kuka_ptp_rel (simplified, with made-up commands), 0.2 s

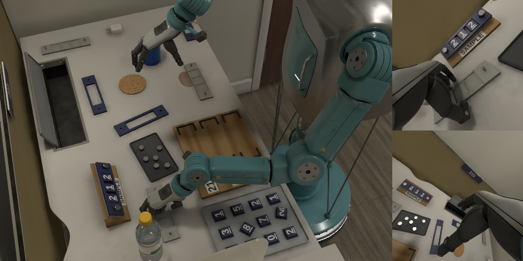R joints 99 10 -83 89 55 -90 77, 548 17 332, 0 0 -100, 100 0 0, 96, tips 15 -12 123, 21 106 124, 4 106 125. L joints 31 18 -18 72 8 -56 26, 589 296 8, 0 0 -100, -98 -19 0, 35, tips 15 -12 111, 15 -82 112, 6 -44 74. Torso joints 318. Base. Camera 594 953 1228, -10 -61 -79, -99 16 0

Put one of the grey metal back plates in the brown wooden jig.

L: PTP_REL {A1 -0.15, A2 -0.15, A3 -0.04, A4 -0.68, A5 -0.17, A6 0.79, A7 0.04}
L: GRIP(35.6)
